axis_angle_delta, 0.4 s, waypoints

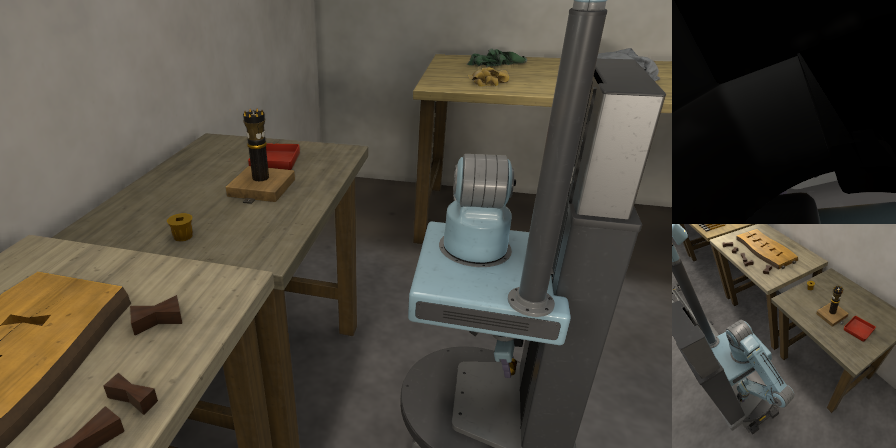R -73 -75 351, -27 4 -96, 14 99 1, 50. Base. Camera 68 1087 1419, 26 -83 -49, -96 -28 -3

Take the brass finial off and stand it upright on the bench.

position: 0.0 0.0 9.3; rotation: 0.96 0.25 -0.08 0.1; gripper: 4.1
